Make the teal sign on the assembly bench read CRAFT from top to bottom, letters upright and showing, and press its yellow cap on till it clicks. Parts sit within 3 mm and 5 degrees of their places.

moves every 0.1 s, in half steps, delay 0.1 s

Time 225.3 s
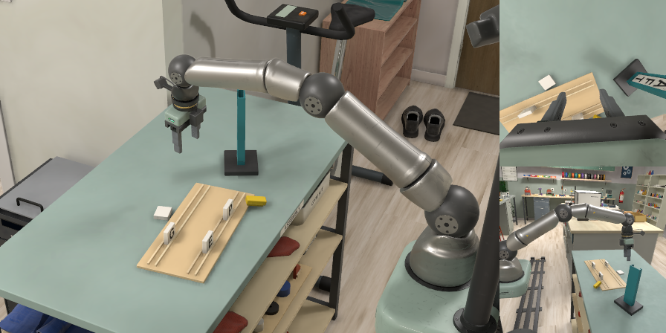C532 R461754677498599516554487583061e543687625

R443592434484458495500
R448590437485460496500
R456582446487468497500
R464568458490474500500
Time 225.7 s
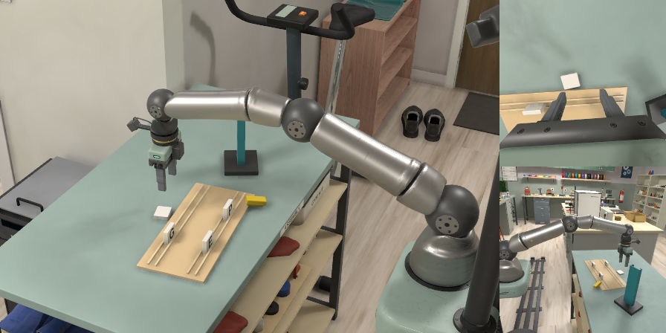C532 R450772664499600506528495596061e533703626

R479552475494484501500
R490534487497494500500
R495518496
R499510502
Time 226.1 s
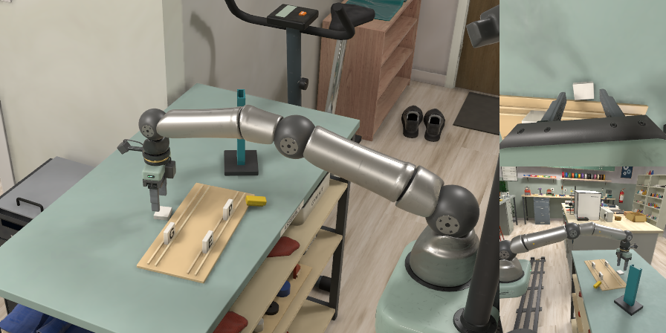C532 R445784658500600501515499599061e529714626

R502504501
hold
R500500500500498500500
hold
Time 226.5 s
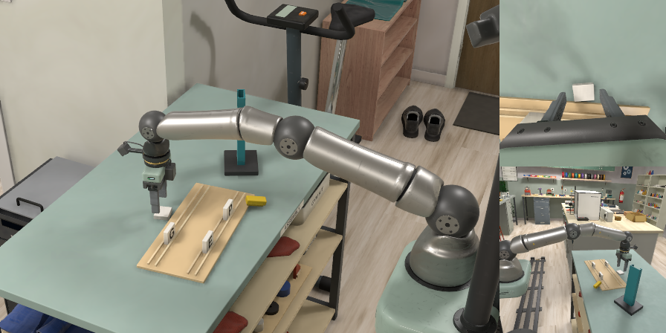C532 R445785658500600501515500599061e529715626

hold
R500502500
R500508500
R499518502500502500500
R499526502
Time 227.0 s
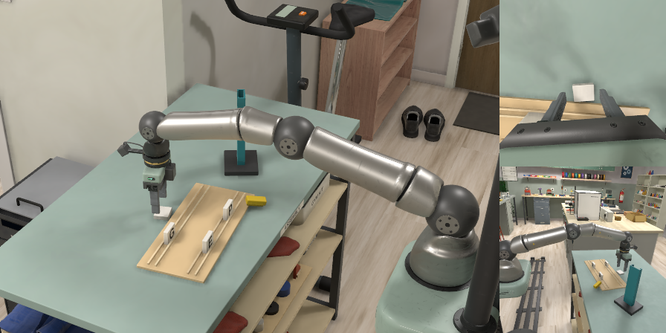C532 R445786658499600501514500599061e529715626

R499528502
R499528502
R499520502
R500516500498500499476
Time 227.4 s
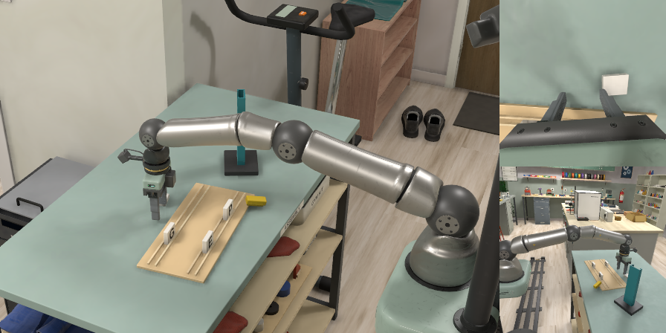C532 R444791658499600501515499599061e528718626

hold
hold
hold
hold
